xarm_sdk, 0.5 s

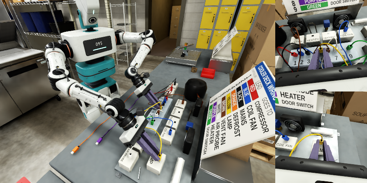R 801 -190 84, 68 20 -71, 28 -96 0, 15. L 617 58 85, 66 20 -72, 29 -96 0, 15. Base. Camera 971 -449 599, -60 58 -55, 71 71 -3
right.set_servo_cartesian([800.7, -190.3, 83.8, -179.9, -45.0, 16.4])
right.set_gripper_position(98)
left.set_servo_cartesian([617.3, 57.9, 85.1, -180.0, -44.0, 16.8])
left.set_gripper_position(98)
base.move(0.0, 0.0, 0.0)

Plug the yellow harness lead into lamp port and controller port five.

right.set_servo_cartesian([800.3, -190.3, 63.7, -180.1, -45.1, 16.5])
right.set_gripper_position(0)
left.set_servo_cartesian([617.0, 57.4, 64.1, -180.1, -43.9, 16.9])
left.set_gripper_position(0)
